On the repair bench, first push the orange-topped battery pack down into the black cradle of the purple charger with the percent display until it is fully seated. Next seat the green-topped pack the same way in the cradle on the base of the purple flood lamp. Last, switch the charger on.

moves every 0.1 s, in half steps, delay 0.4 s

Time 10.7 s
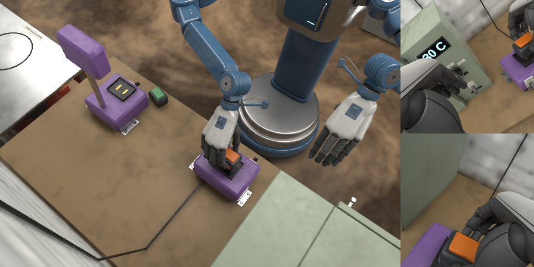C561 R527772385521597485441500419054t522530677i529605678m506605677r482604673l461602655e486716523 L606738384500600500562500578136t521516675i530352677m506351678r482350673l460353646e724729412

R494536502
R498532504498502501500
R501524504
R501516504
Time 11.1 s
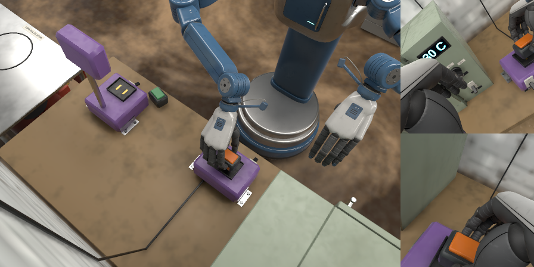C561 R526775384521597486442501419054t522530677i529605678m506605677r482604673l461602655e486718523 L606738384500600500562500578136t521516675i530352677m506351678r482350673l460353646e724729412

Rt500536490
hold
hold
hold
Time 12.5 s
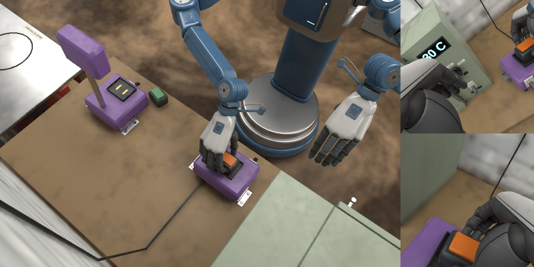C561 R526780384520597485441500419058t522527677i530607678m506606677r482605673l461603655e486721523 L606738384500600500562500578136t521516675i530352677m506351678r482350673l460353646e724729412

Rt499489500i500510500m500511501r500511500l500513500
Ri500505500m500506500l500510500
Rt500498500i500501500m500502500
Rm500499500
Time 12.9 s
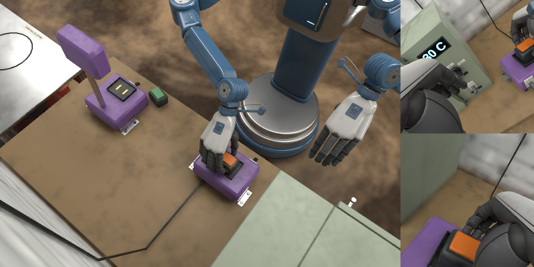C561 R526780384520597485441500419076t522518677i530615678m506615678r482614673l461614655e486721523 L606738384500600500562500578136t521516675i530352677m506351678r482350673l460353646e724729412

R501494504 L500494503
R501484504e505494493 L500486503e496494498
R500472503e505480493 L500474503e496480498
R500462503e505468493 L501460504e496468498
R500454503e505462493 L500452506e492464496
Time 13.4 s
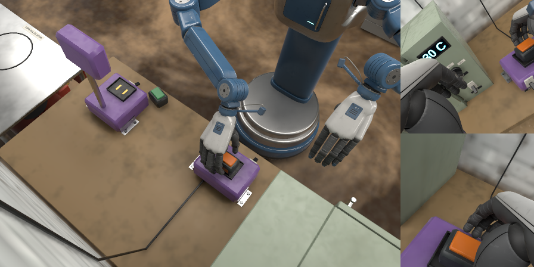C561 R526780384520597485441500419083t521514677i530618678m506619678r482619673l461622655e486720523 L606738384500600500562500578136t521516675i530352677m506351678r482350673l460353646e724729412

R501450504e505462493 L500450506e490464498
R500448503e505458493 L500450503e490462498
R500454503e505460493 L500452503e494460500
R500452503e505458493 L500452503e493458498
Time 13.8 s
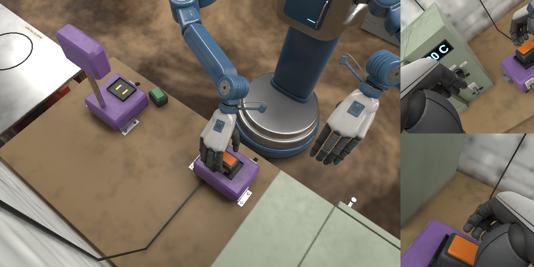C561 R526774384520597485441500419082t522515677i530618678m506618678r482619673l461622655e486714523 L606732384500600500562500578136t521516675i530352677m506351678r482350673l460353646e724722412

R501456504e505462493 L498456504e496462498
R498458504e505464493 L498458504e496464498
R498462504e506466495 L500460506e496466498
R500456503e505464493 L501456504e494466500
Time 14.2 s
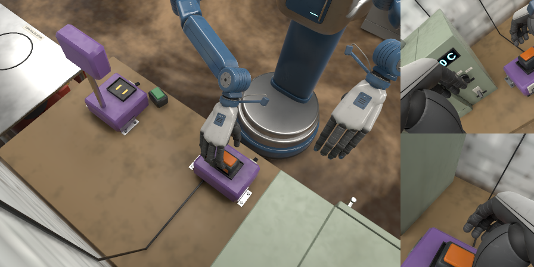C561 R526763384520597485441500419082t522515677i530618678m506618678r482619673l461622655e486705523 L606721384500600500562500578136t521516675i530352677m506351678r482350673l460353646e723713412

R501456504e505462493 L500456503e494464500
R501454504e505460493 L500456503e496460498
R500458503e505464493 L500458503e496464498
R500460503e506468492 L501460504e494468500
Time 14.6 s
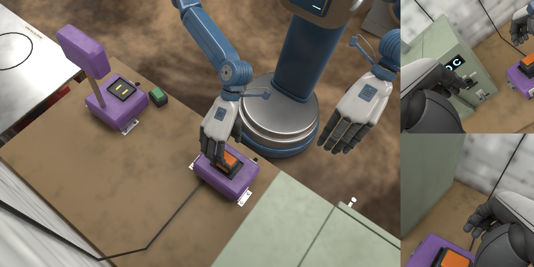C561 R526756384520597485441500419082t522515677i530618678m506618678r482619673l461622655e486696523 L606713384500600500562500578136t521516675i530352677m506351678r482350673l460353646e723705412

R500458503e506464495 L498456504e494464500
R500454503e505458493 L498454504e494460500
R500450506e505456493 L500450506e493458498
R500452506e505458493 L501452504e496460498
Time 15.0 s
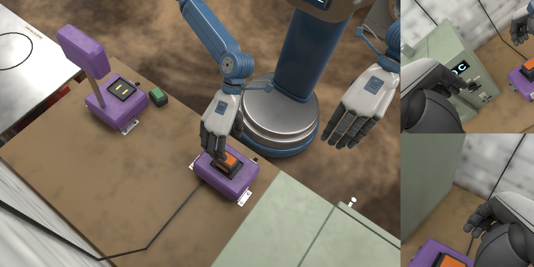C561 R526746384520597485441500419082t522515677i530618678m506618678r482619673l461622655e486688523 L606704384500600500562500578136t521516675i530352677m506351678r482350673l460353646e723697412

R501456504e506462492 L500454503e496462498
R500460503e506464492 L500460503e497464500
R500468503e508468494 L498468504e498464501
R500478503e508478494 L500478506e497474500
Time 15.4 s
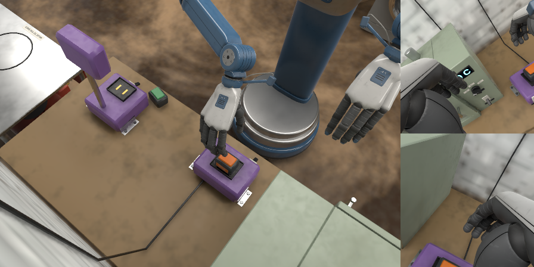C561 R526737385520597485441500419082t522515677i530618678m506618678r482619673l461622655e486678523 L606694384500600500562500578136t521516675i530352677m506351678r482350673l460353646e723687412

L501488504
hold
hold
hold
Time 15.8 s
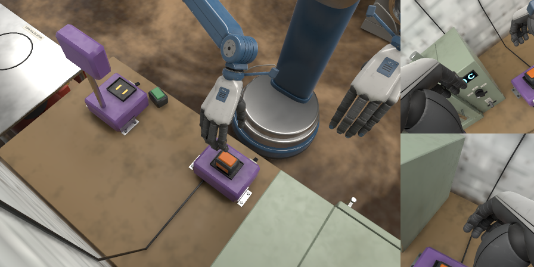C561 R526730384520597485441500419082t522515677i530618678m506618678r482619673l461622655e486671523 L606688384500600500562500578136t521516675i530352677m506351678r482350673l460353646e724679412

hold
R487504522499506498500t500499500i500501500m500502500r500502500l500501500
R471512543499512498500t500495500i500505500m500505500r500505500l501503500
R454524563499522498500t500492500i500508500m500508500r500508500l500507499
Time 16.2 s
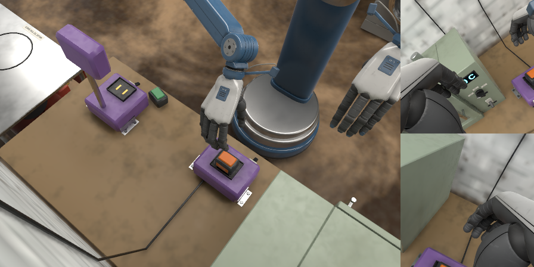C561 R526730384520597485441500419082t522515677i530618678m506618678r482619673l461622655e486671523 L606688384500600500562500578136t521516675i530352677m506351678r482350673l460353646e724679412

R447532576497528500500t500489500i500511500m500510500r500510500l500508498
R439540589497536500500t500489500i500511500m500511500r500511500l500509496 L498496504
R432544597499544498500t500490500i500509500m500510500r500509500l500508497
R431544595499548498500r500506500
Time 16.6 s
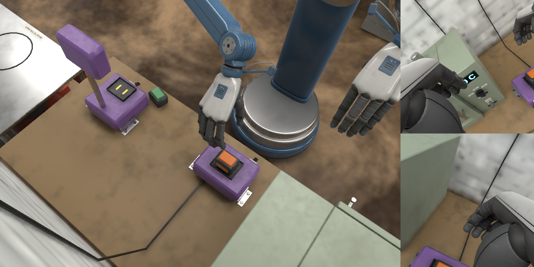C561 R523732389520596483436499423088t522512677i530621678m506621678r482622673l461625655e482673529 L606688384500600500562500578136t521516675i530352677m506351678r482350673l460353646e724679412

R433544594500550500500
R437542590500550500500
R439542589500550500500
R439542586499550498500
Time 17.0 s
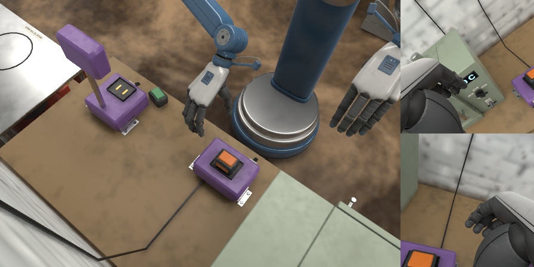C561 R507742409513596474414498448116t521498677i530635678m506635678r482636673l461634652e475679544 L606688384500600500562500578136t521516675i530352677m506351678r482350673l460353646e724679412

R439540586499550498500
R439540586500550500500
R439540586500550500500
R440540584500550500500e494502518
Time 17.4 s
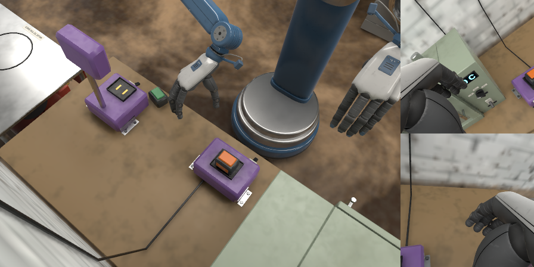C561 R495749425504595469403497478117t521497677i530635678m506636678r482636673l461636652e471685554 L606688384500600500562500578136t521516675i530352677m506351678r482350673l460353646e724679412

R437540587500552500500e489474512
R433540588500552500500e486460509
R431542592499550498500e490480516
R430546593499548498500e493506529
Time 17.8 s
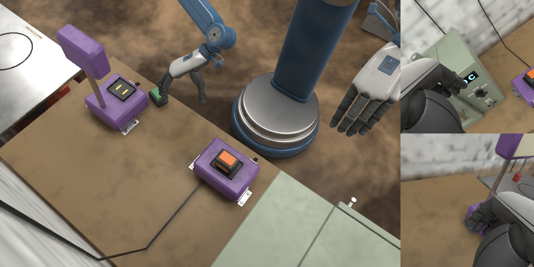C561 R480759444492594467402498518117t521497677i530635678m506636678r482636673l461636652e470689561 L606688384500600500562500578136t521516675i530352677m506351678r482350673l460353646e724679412

R431552592500546500500
R441558582500538500500
R451558565500530500500
R470554541500518500500
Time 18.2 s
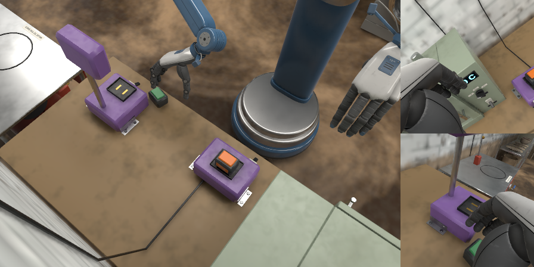C561 R466768462481593469414500552117t521497677i530635678m506636678r482636673l461636652e467685567 L606688384500600500562500578136t521516675i530352677m506351678r482350673l460353646e724679412

R484544524
R495526512501502502500
R500508506
hold
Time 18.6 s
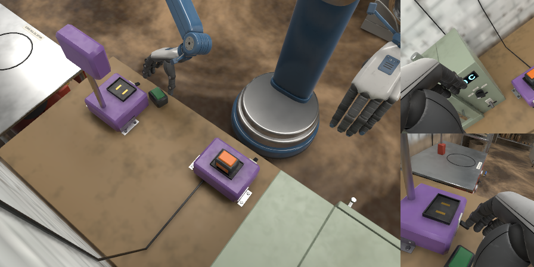C561 R455780476475593473428501569117t521497677i530635678m506636678r482637673l461636652e467690574 L605688384500600500562500578136t521516675i530352677m506351678r482350673l460353646e724679412

hold
hold
hold
hold
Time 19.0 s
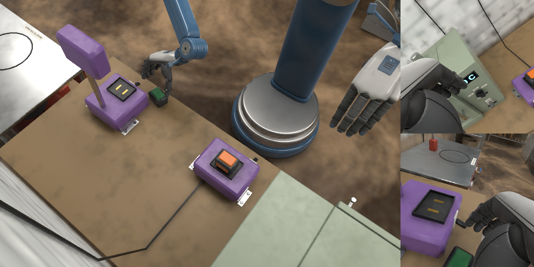C561 R454784477475593474428500570117t521497677i530635678m506636678r482637673l461636652e467692574 L605688384500600500562500578136t521516675i530352677m506351678r482350673l460353646e724679412

R501498502
hold
R501498502
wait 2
R501516502t500504500i500497500m500497500r500497500l500497501
R501534502502500499500t500507500i500494500m500494500r500494500l500496502
R503554503t500509500i500491500m500491500r500491500l500494502
R501562502t500510500i500490500m500489500r500490500l500494502
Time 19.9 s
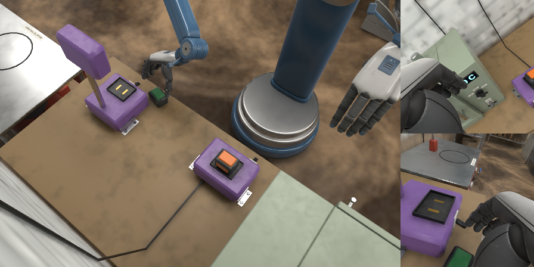C561 R454784477475593474428500570117t521497677i530635678m506636678r482637673l461636652e468692574 L606688384500600500562500578136t521516675i530352677m506351678r482350673l460353646e724679412

R501562504t500511500i500490500m500489500r500489500l500491501
R501548504t500503500i500499500m500499500r500494500l500496501
R503534503t500514500i500493500m500497500r500495500l500496500
R501524504t499500500i500498500m500497500r500499500l500499500
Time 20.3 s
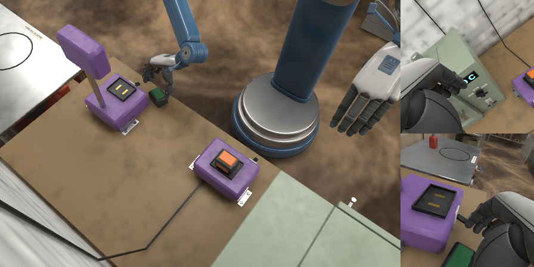C561 R454794476475594475428500570099t522506677i530626678m506627678r482627673l461628654e470697571 L606688384500600500562500578136t521516675i530352677m506351678r482350673l460353646e724679412

R500510503t500502500i500496500m500495500r500497500l500497500
Rt500502500m500499500r500496500l500498500
Rt501513499i500494499m500499499r500498500l499500500
Rt501520498i500490499m500496499r500496500l500497500
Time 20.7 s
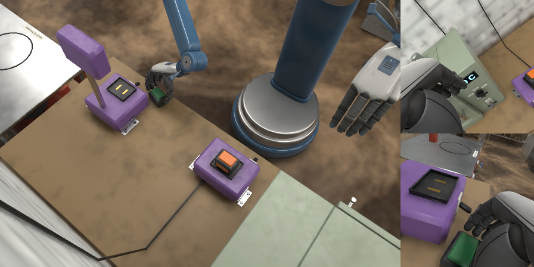C561 R455802476475594475428500570083t522516677i530620678m506622678r482620673l461622655e472701570 L605688384500600500562500578136t521516675i530352677m506351678r482350673l460353646e724679412

Rt502532495i500483499m500492499
Rt503535493i499479498m500492499
Rt503536492i499475497m500489498
Ri499474497m500488498r500495499l500497500
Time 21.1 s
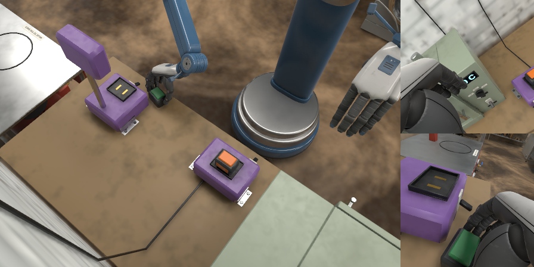C561 R455803476475594475428500570077t521520677i530618678m506618677r482617673l461620655e472701570 L606688384500600500562500578136t521516675i530352677m506351678r482350673l460353646e724679412

Rt503535493
Rr500495499
R501494502
R507478505
R511456507
R511428507501498502500
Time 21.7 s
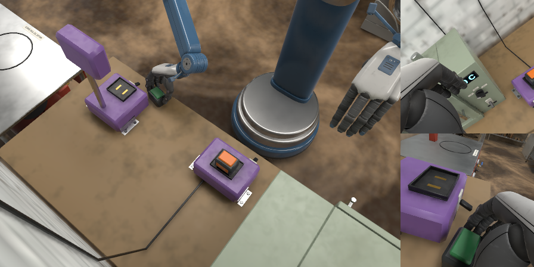C561 R454803476475593475428500570074t521522677i530618678m505616678r482613672l461614655e472701570 L606688384500600500562500578136t521516675i530352677m506351678r482350673l460353646e724679412

R508406506500494500500
R498388504500490500500
R479382502500488500500
R443400498500486500500
